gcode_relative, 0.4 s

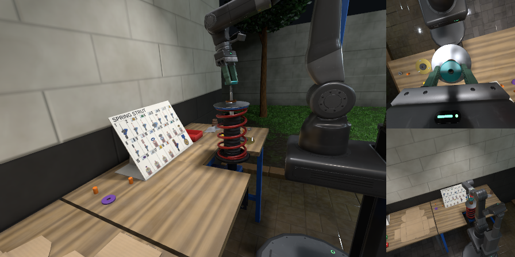R 399 -30 368, -25 4 -97, 17 99 0, 53. Base. Camera 165 751 418, 47 -83 -30, -88 -47 -8

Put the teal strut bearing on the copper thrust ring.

G91 G1 X0.0 Y0.4 Z-39.1 A0.0 B0.0 C0.0 S42.9
